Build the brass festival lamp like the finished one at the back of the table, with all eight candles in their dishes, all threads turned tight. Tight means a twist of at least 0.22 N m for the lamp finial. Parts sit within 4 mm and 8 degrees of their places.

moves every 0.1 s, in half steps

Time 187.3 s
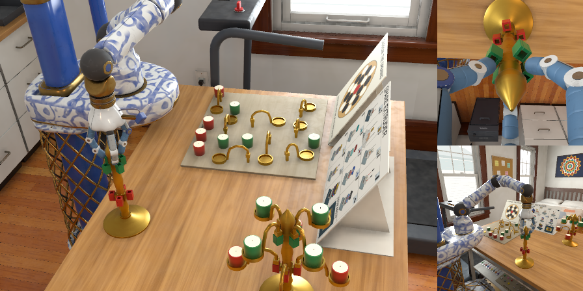C536 R423705528497600498442497419037t500474646i523514646m477514646e458630602

R500498500504396501500e473472504
R500498500503396503500
R501500498502394501500
R500500500503394500500e471474505
R499500502504396501500
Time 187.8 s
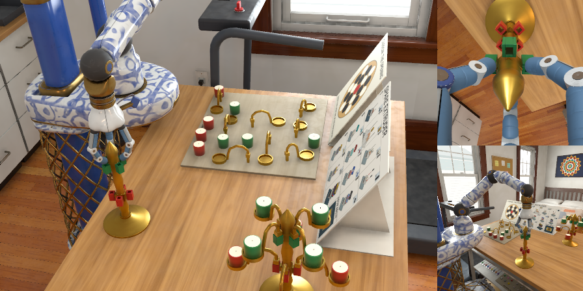C536 R423705528498600498534499406037t500474646i523514646m477514646e450622603

R500500500503396503500
R501498498502394501500e471480505
R500498500503394503500t500502500i498499500m502499500
R500500500503396503500t500504500i496497500m504497500
R500500500504404501500t500504500
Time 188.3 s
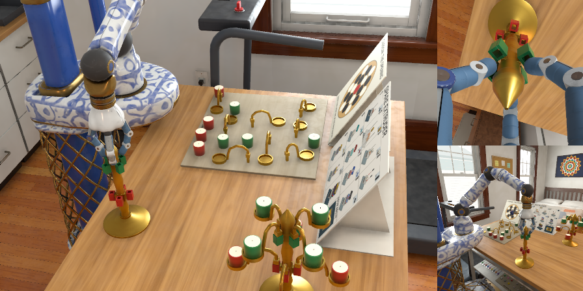C536 R423705528497600499597502475034t500476646i522513646m479513646e442617604

R499498502503440500500t500504500i496497500m504497500
Rt500504500i496498500m504498500
Rt500505500i496498500m504498500
Rt500499500i496498500m502499500
Rt500503498i496498498m504498498
Rt500508496i491495495m510494495
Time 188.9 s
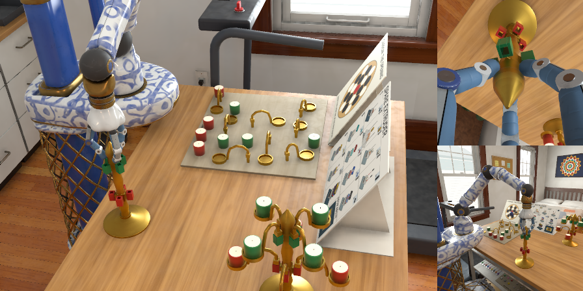C536 R423705528498600499600502501025t500478647i517510647m483510647e440616604

R500502500500506500500t500513494i486492492m514492492
R500504500497528500500t500517492i481489489m519489489
R500506500497554500500i481489489m519489489
R500508500498566499500t500516493m518488489
R500510500498568499500t500518491i479488487m520486487
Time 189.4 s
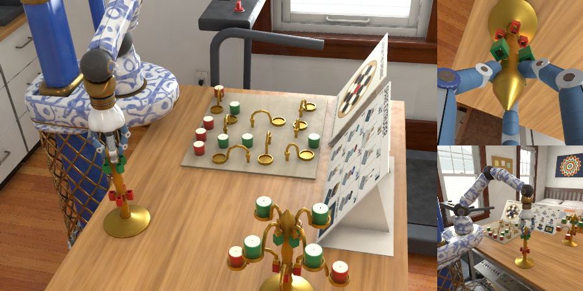C536 R423706528498600499595502469021t500481646i516509645m485510645e442617604

R500508500498568499500t500520490i476487485m522484485
R500508500498570499500t500522488i474485482m524483482
R500508500498570499500
R500508500498568499500
R500508500498568499500i474486483
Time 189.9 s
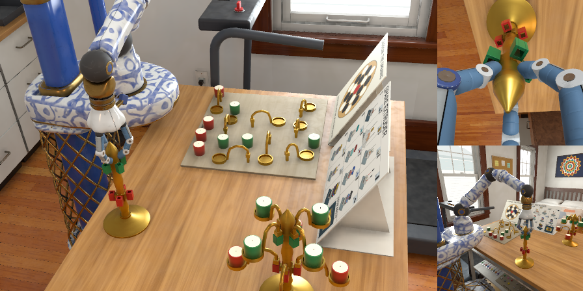C536 R423706528498600499559500419020t500481645i515509645m486510645e446620603

R502508501498570499500
R502508501497570500500
R502508501498570499500
R503508500498568499500
R501508498498568499500
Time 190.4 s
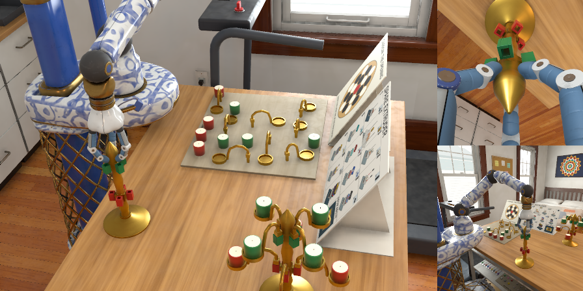C536 R422706528498600499500499400020t500482645i515509645m485510645e451623603

R503508500498570499500
R503508500498570499500t500521489i475484483m524481482
R503510500497568500500
R503510500497568500500
R503508500498570499500
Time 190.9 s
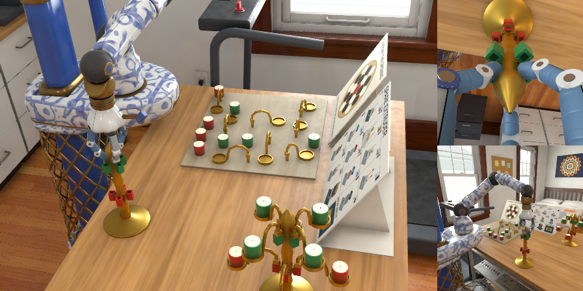C536 R422706528497600498446497416020t500482645i515509645m485510645e455627602

R503508500498570499500
R503510500498568499500
R503510500498568499500
R503508500498570499500
R504508498497570500500
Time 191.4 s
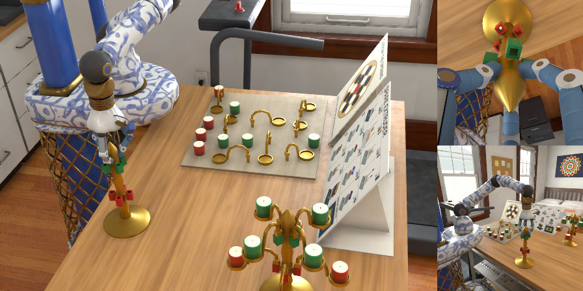C536 R422706528498600499405498470020t500482645i515509645m486510645e458631601

R504510498497568500500
R504510498498568499500
R504508498498570499500
R504510498498570499500t500520490i473485482m522478483
R504510498498570499500
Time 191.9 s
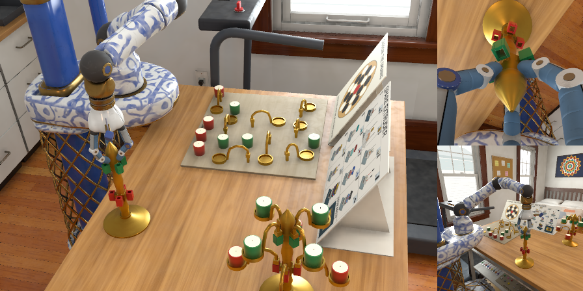C536 R422706528498600498403498525020t500482645i516508645m487511645e462635600

R503508497498570499500
R504508495499570502500i471488482m520477483
R504510495500566500500
R503510497498552499500
R501510496498536499500i470490481m518475483
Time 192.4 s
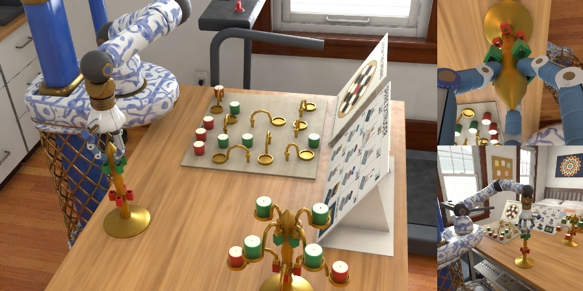C536 R423706529498600499437500577020t500482645i518506646m489513644e464639600

R501500498500498500500i469491481m517474483
R500500497i468492481m516473483
hold
hold
Rt501521489m516473483
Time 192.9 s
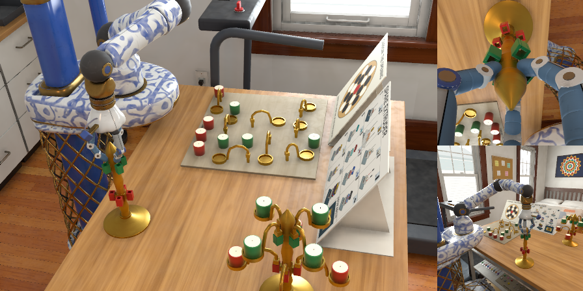C536 R423706529498600499436500577020t500482645i518507646m488512645e464639600

R500502497500498500500
R500502497502474501500t501521489i468492481m516472483
R500502497502446501500t501518491i472492484m518478484
R501500498502452501500t500508497i488496495m508492495e493490502
R503498500500476500500t500499500i502498500m503502499
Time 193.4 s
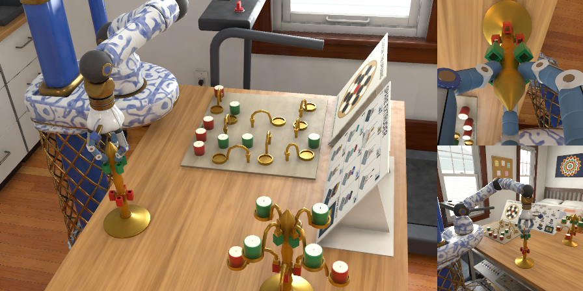C536 R422706528497600499417498555021t500481646i515510646m484510646e462636600

R503498500500494500500i503498500m502502499
Rt500498500i503498500m502502499
Rt500498499i503498499m501502499
Rt500496500i505500500m498503500
Rt500493501i507503500m492504501
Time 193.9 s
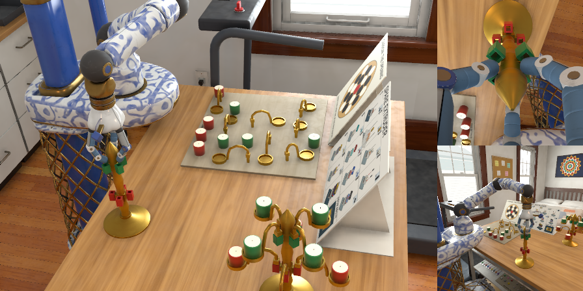C536 R423706528498600499416499554028t500478645i521509646m484513645e462636600

R500500500i505505500m491503501
Rm493501501
Rt500498500m497499500
hold
Rt500499500m499499500
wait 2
